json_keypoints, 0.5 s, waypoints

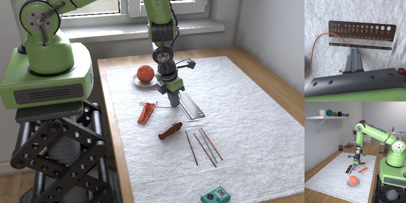R 415 -50 17, 26 9 -96, 32 -95 0, 0. Camera 133 -842 584, 20 81 -56, 97 -24 0
{"arm": {"points": [384.0, -60.2, 132.9, 412.0, -40.4, 17.4, 418.4, -59.4, 17.5]}}

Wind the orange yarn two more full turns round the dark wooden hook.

{"arm": {"points": [376.1, -34.7, 134.2, 398.5, -8.0, 18.9, 409.4, -25.3, 18.8]}}
